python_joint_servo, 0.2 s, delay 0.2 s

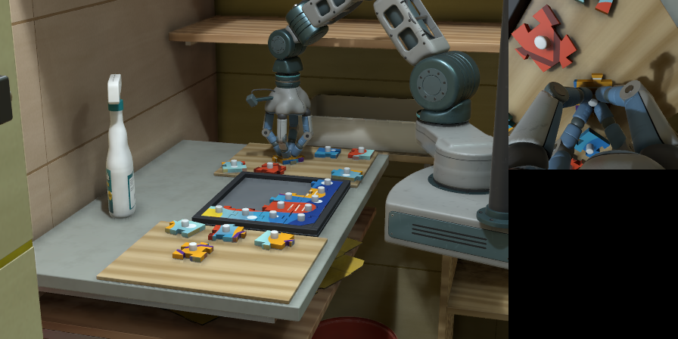R joints 49 -44 31 100 0 48 70, 573 -165 37, 0 -1 -100, 25 -97 1, 12, tips 0 -15 157, 18 0 157, 0 16 157, -16 0 158. Torso joints 550. Base. Camera -466 1528 614, 53 -79 -30, -83 -55 -2
arm.servo_j([0.859, -0.766, 0.549, 1.744, 0.008, 0.846, 1.218])
arm.gripper.move(0.012)
arm.move_thumb(0.000, -0.015, 0.157)
arm.move_index(0.018, 0.000, 0.157)
arm.move_middle(0.000, 0.016, 0.157)
arm.move_ring(-0.016, 0.000, 0.158)
torso.move(0.550)
base.move(0.000, 0.000, 0.000)

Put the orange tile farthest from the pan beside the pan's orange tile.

arm.servo_j([0.858, -0.766, 0.552, 1.743, 0.009, 0.845, 1.218])
arm.gripper.move(0.000)
arm.move_thumb(0.000, -0.008, 0.153)
arm.move_index(0.006, 0.000, 0.151)
arm.move_middle(0.000, 0.003, 0.151)
arm.move_ring(-0.004, 0.000, 0.151)
